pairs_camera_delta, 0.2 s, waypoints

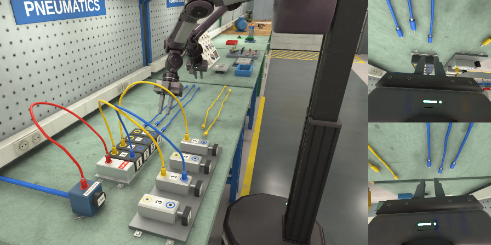R 85 -267 1528, 15 48 86, -97 -10 22, 22. L -81 -46 1069, -18 97 -15, 95 13 -29, 22. Base. Camera 510, 0 -90 -43

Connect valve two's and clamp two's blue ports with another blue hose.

R: position x=+0 y=+3 z=+2 rotation rx=+0.0 ry=+0.5 rz=+0.2 | L: position x=-1 y=+4 z=+2 rotation rx=+0.0 ry=+0.0 rz=+0.0 | base forward=+0 left=+0 turn_left=+0.0
